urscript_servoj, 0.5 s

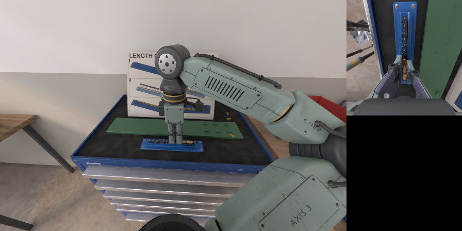R joints 70 110 -54 123 130 -109 -20, 522 -16 46, -6 -3 -100, 100 -8 -6, 9. Torso joints 570. Base. Head -1 37. Camera 243 -2 354, 80 -2 -60, -2 -100 0
servoj([1.2289, 1.9185, -0.9482, 2.1426, 2.2650, -1.9056, -0.3570])
rq_move(235)
set_torso([0.570])
set_base([0.000, 0.000, 0.0000])
set_head([-0.0202, 0.6482])

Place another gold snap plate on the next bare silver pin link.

servoj([1.2325, 1.9071, -0.9541, 2.1616, 2.2503, -1.8949, -0.3524])
rq_move(255)
